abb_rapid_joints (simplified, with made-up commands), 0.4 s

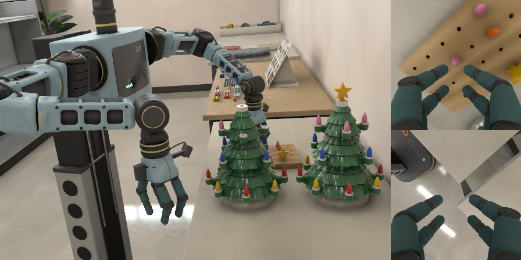R joints 80 94 -90 128 -96 81 -116, 344 -364 963, 0 0 -100, 87 -50 0, 38, tips 18 -27 131, 19 27 131, -19 27 131, -19 -27 131. L joints 74 75 -104 106 -104 63 12, 399 362 835, 0 0 -100, 91 -40 0, 22, tips 19 19 131, 19 -19 131, -19 -19 131, -19 19 131. Torso joints 746. Base. Camera 690 -1040 1406, -33 88 -33, 94 32 -9
T_ROB_R: MoveAbsJ [79.5,94.2,-89.9,128.3,-96.0,81.1,-115.5], v10, fine, tool0;
T_ROB_R: g_MoveTo 37.7;
T_ROB_R: Set_thumb [18.5,-26.7,131.2];
T_ROB_R: Set_index [18.6,27.1,131.3];
T_ROB_R: Set_middle [-18.6,26.8,130.9];
T_ROB_R: Set_ring [-18.6,-26.6,131.1];
T_ROB_L: MoveAbsJ [73.5,75.0,-103.8,106.4,-103.9,62.8,11.5], v10, fine, tool0;
T_ROB_L: g_MoveTo 21.7;
T_ROB_L: Set_thumb [18.6,19.1,131.3];
T_ROB_L: Set_index [18.6,-18.8,131.1];
T_ROB_L: Set_middle [-18.6,-18.7,131.2];
T_ROB_L: Set_ring [-18.6,18.6,131.1];
Set_torso [746.1];
Set_base [0.0,0.0,0.0];

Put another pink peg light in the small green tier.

T_ROB_R: MoveAbsJ [79.7,94.2,-89.8,128.3,-95.8,81.4,-115.5], v10, fine, tool0;
T_ROB_R: g_MoveTo 37.8;
T_ROB_R: Set_thumb [18.4,-27.3,130.5];
T_ROB_R: Set_index [18.6,27.0,131.4];
T_ROB_R: Set_middle [-18.6,27.0,130.9];
T_ROB_R: Set_ring [-18.6,-26.3,131.2];
T_ROB_L: MoveAbsJ [75.0,72.0,-109.5,103.1,-104.1,58.3,12.2], v60, fine, tool0;
T_ROB_L: g_MoveTo 21.2;
T_ROB_L: Set_index [18.6,-18.0,131.1];
T_ROB_L: Set_middle [-18.6,-18.9,131.3];
T_ROB_L: Set_ring [-18.6,18.7,131.0];
Set_torso [744.7];
Set_base [0.1,0.1,0.0];
